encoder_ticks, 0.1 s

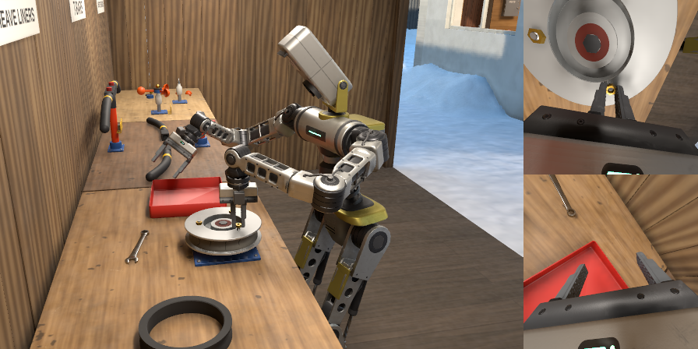R joints 35 54 -19 111 -132 78 -25, 541 -328 170, 71 5 -71, 59 -60 54, 88. L joints 77 32 -73 97 -100 101 132, 456 120 116, 1 1 -100, -94 35 0, 16. Torso joints 421. Base. Camera 1026 1362 753, -44 -84 -33, -89 46 0
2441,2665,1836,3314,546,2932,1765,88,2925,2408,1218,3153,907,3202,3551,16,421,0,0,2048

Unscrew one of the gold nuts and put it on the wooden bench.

2441,2665,1836,3315,546,2931,1765,88,2931,2411,1220,3151,912,3206,3530,8,421,0,0,2048
